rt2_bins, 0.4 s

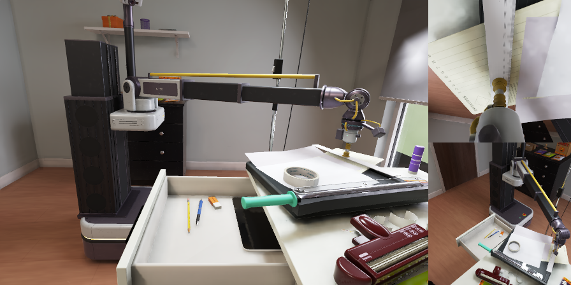R 887 -605 151, 0 0 -100, -85 -52 1, 0. Camera 394 -1347 401, 5 96 -27, 100 -4 4

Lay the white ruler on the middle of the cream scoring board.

0 128 128 125 128 128 128 255
